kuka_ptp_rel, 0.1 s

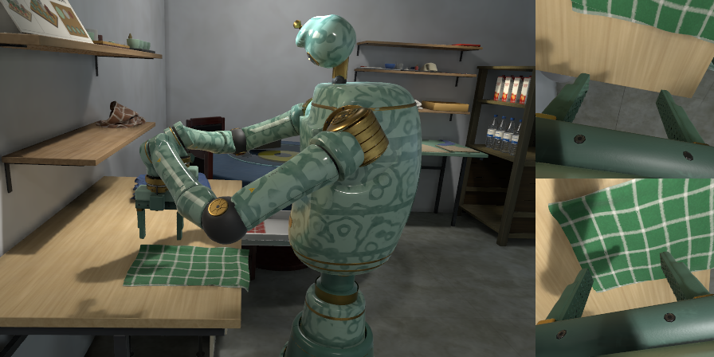R joints 67 25 -66 94 110 -126 15, 480 -113 985, 1 2 -100, -100 0 -1, 81. L joints 60 19 -55 92 111 -141 21, 483 106 985, 0 0 -100, -100 -1 0, 81. Torso joints 390. Base. Camera 261 1063 1397, -4 -96 -26, -100 3 5

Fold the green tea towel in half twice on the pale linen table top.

R: PTP_REL {A1 -0.05, A2 0.49, A3 0.00, A4 0.86, A5 0.14, A6 0.02, A7 0.35}
L: PTP_REL {A1 0.14, A2 0.17, A3 -0.43, A4 0.72, A5 0.35, A6 -0.08, A7 0.81}
SET_base({forward -5.4, left -3.3, turn_left 0.01})
